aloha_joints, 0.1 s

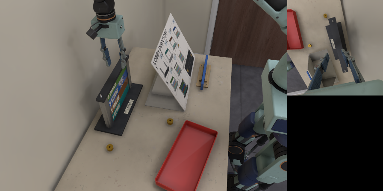R joints 1 46 5 65 -4 69 -86, 650 18 280, -1 0 -100, 100 0 -1, 51. Torso joints 438. Base. Camera 309 646 812, 24 -65 -72, -96 -29 -7
[0.013, 0.808, 0.079, 1.140, -0.064, 1.203, -1.509, 0.37, 0.438, 0.000, 0.000, 0.000]

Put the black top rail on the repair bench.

[0.015, 0.873, 0.079, 1.037, -0.067, 1.230, -1.516, 0.37, 0.438, 0.000, 0.000, 0.000]
